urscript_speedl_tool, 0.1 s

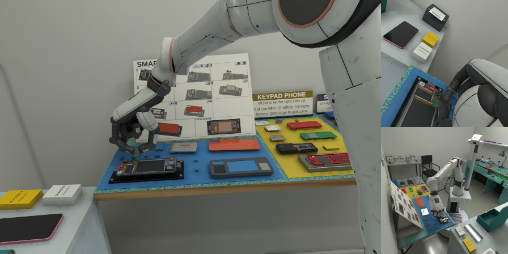R -172 333 620, 1 100 0, -99 1 11, 0, tips 24 52 155, 26 82 157, 9 63 91, -15 60 81, -31 59 74. Camera 378, -2 39 92, 100 6 0

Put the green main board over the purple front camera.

speedl(in_tool([0.128, 0.036, 0.035, 0.00, 0.00, 0.00]), a=5)
rq_move(255)
set_thumb([0.000, 0.000, 0.000])
set_index([0.000, 0.000, 0.000])
set_middle([0.000, 0.000, 0.000])
set_ring([0.000, 0.000, 0.000])
set_little([0.000, 0.000, 0.000])
